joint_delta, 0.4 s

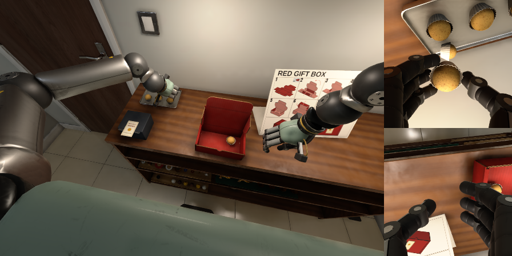R joints 111 61 -107 131 -75 6 72, 426 -236 135, 9 13 -99, 1 99 13, 31, tips 0 -25 145, 23 24 147, 0 24 147, -23 24 147. L joints 79 49 -86 104 -58 -43 21, 685 245 105, 69 5 -72, 22 94 27, 35, tips 0 25 144, 23 -19 145, 0 -27 147, -23 -21 146. Torso joints 738. Base. Head 11 55. Camera 126 14 604, 56 11 -82, 19 -98 0

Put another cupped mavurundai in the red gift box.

R498501499500502497498501t500500500i500501500m500500500r500500500 L523466487545362497664485t500494498i500500500m500510498r500499500 T502 B500500500 E499499
